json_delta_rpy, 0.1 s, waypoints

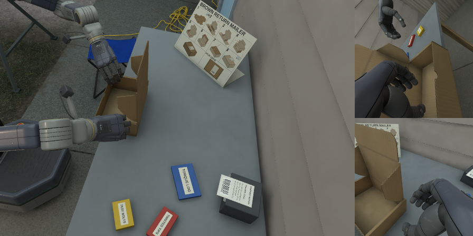R 627 -196 991, -14 55 -82, 93 35 8, 41, tips 15 19 124, 21 74 125, 4 75 125, -13 75 122, -27 77 110. L 555 51 938, 41 -4 -91, -37 91 -21, 40, tips 15 -20 124, 21 -74 126, 4 -75 125, -12 -75 122, -28 -77 109. Base. Camera 793 -675 1663, 4 63 -77, 98 12 15

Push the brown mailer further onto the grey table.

{"right": {"position": {"x": -37.6, "y": 7.9, "z": -6.7}, "rotation": {"roll": -5.7, "pitch": -6.5, "yaw": -2.2}, "thumb": {"thumb_x": -0.4, "thumb_y": -0.7, "thumb_z": 0.2}, "index": {"index_x": 0.1, "index_y": 0.7, "index_z": 0.7}, "middle": {"middle_x": 0.0, "middle_y": 0.3, "middle_z": 0.1}, "ring": {"ring_x": 0.0, "ring_y": 0.7, "ring_z": 0.0}, "little": {"little_x": -0.2, "little_y": -0.3, "little_z": 0.1}}, "left": {"position": {"x": -16.2, "y": 3.7, "z": 0.4}, "rotation": {"roll": -3.8, "pitch": 1.2, "yaw": 7.0}, "thumb": {"thumb_x": -0.4, "thumb_y": -0.1, "thumb_z": 0.6}, "index": {"index_x": 0.3, "index_y": -0.3, "index_z": 0.1}, "middle": {"middle_x": 0.0, "middle_y": -0.2, "middle_z": 0.1}, "ring": {"ring_x": 0.0, "ring_y": 0.2, "ring_z": 0.0}, "little": {"little_x": 0.0, "little_y": 0.2, "little_z": 0.0}}, "base": {"forward": 0.3, "left": 0.0, "turn_left": 0.0}}
